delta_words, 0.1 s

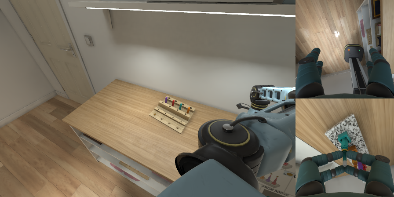R 581 541 366, 17 95 -26, 83 0 56, 5, tips 19 -10 110, 19 10 110, -19 7 108, -19 -7 108. L -477 293 81, 0 100 0, 70 0 72, 112, tips 19 66 131, 19 -66 131, -19 -66 131, -19 66 131. Base. Head -46 41. Camera 634, 0 66 75, 100 0 0

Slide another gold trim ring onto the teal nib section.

R right 0 open 8t500495500i500505500m500505500r500495500 L right 0 B500500500 E500500
